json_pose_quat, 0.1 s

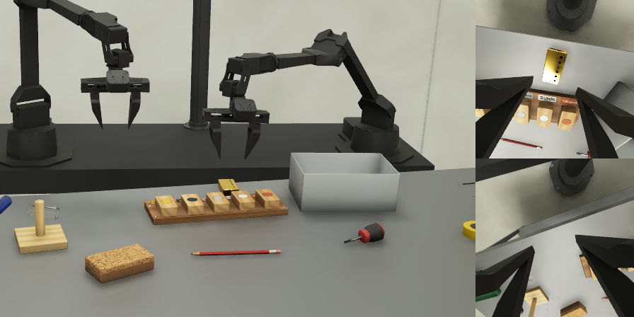R 353 -261 1005, -1 0 -100, -5 100 0, 56. L 384 7 941, 9 -4 -100, -2 100 -4, 58. Camera 2098 -296 1508, -93 17 -31, 17 99 5
{"right": {"position": [0.353, -0.261, 1.005], "rotation": [0.004, 0.023, -1.000, -0.001], "gripper": 0.056}, "left": {"position": [0.384, 0.007, 0.941], "rotation": [0.043, -0.013, 0.999, -0.018], "gripper": 0.058}}

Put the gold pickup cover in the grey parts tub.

{"right": {"position": [0.352, -0.267, 1.005], "rotation": [0.006, 0.022, -1.000, -0.001], "gripper": 0.055}, "left": {"position": [0.387, 0.003, 0.927], "rotation": [0.039, -0.015, 0.999, -0.011]}}
